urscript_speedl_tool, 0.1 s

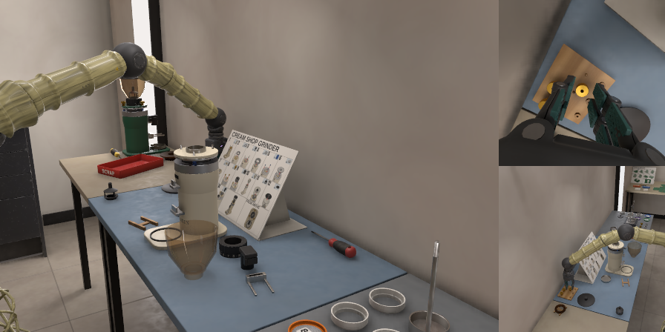R -143 533 1826, -1 100 0, -70 -1 -72, 34. Base. Camera 594, 0 27 96, 100 1 0

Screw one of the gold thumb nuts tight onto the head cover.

speedl(in_tool([-0.001, 0.001, 0.050, 0.00, 0.00, 0.00]), a=5)
rq_move(177)
set_base([0.000, 0.000, 0.00])
